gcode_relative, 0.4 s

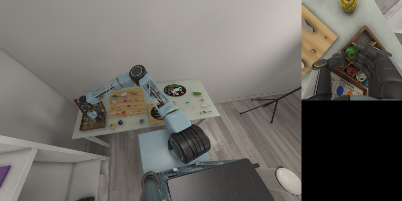R 497 595 58, -1 0 -100, -64 77 1, 32, tips 0 -27 176, 30 20 177, 0 28 179, -30 20 177. Base. Head -12 57. Camera 9 190 984, 53 -11 -84, -20 -98 0

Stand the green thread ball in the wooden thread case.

G91 G1 X-1.8 Y-8.3 Z20.1 A0.0 B0.0 C0.0 S37.4
M100 (thumb) 0.0 -3.3 0.2
M100 (index) 0.0 4.5 -0.1
M100 (middle) 0.0 3.6 0.3
M100 (ring) 0.0 4.7 0.3
